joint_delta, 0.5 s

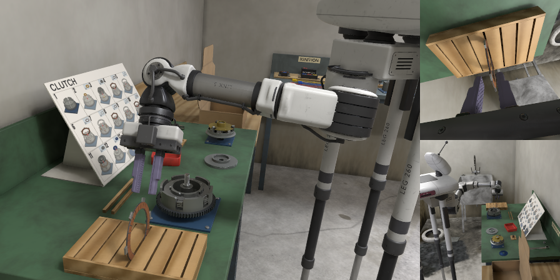R joints -51 101 86 95 109 99 82, 827 124 101, 27 44 -86, -84 54 2, 22. Torso joints 600. Base. Camera 954 712 424, -37 -86 -35, -92 38 6

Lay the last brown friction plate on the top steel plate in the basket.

R495486521492515478515493 B500500500
